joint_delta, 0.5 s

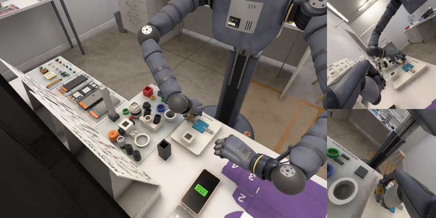R joints 75 13 -103 71 115 -86 -120, 436 -34 44, -2 2 -100, -100 9 2, 17, tips 15 30 124, 23 61 125, 6 62 125, -10 43 55, -22 42 51. L joints 59 36 -61 55 131 -86 -95, 571 167 147, -11 -49 -87, 18 85 -50, 0, tips 21 -44 80, 18 -47 124, 6 -44 74, -10 -40 66, -22 -39 60. Torso joints 742. Base. Camera 942 232 754, -50 -42 -75, -59 80 -5

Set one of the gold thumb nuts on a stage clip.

R484573522560520618665505t500497500i500503500m500503500r500500500l500500500 L500500500500500501500500t501499501i500499501m500500500r500500500l500500501
